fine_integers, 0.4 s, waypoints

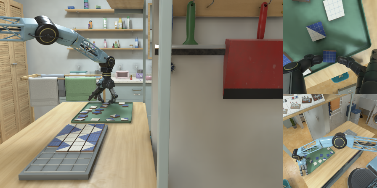R 642 711 18, -4 1 -100, -91 41 4, 39, tips 0 -32 158, 30 124 157, 0 30 161, -30 124 157. Camera 1041 -839 364, -10 98 -18, 99 10 0
64227,71090,1790,16960,-26132,-491,3890,0,-3210,15812,3034,12441,15725,0,3010,16064,-3034,12441,15696

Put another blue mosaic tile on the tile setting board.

64255,71001,1346,16859,-26242,-501,3904,0,-3259,15818,3034,12433,15733,0,3020,16055,-3034,12397,15730
